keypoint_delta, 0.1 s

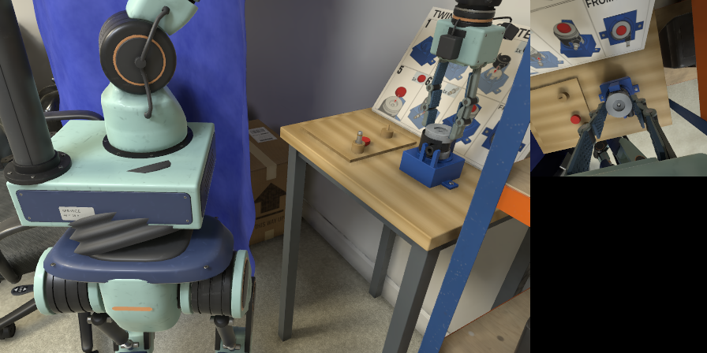R 353 312 722, 0 100 0, 48 0 -88, 53. Base. Camera 1250, 1 52 85, 100 -2 0

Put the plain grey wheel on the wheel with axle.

R500501500495500509505500491 B500500500
